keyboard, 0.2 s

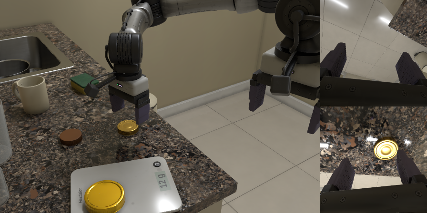R -82 437 707, -1 100 0, -74 0 67, 80. L 213 291 468, 0 100 0, -74 0 67, 94. Base. Camera 1425, 0 51 86, 100 1 0

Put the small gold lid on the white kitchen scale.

R> d5 w32
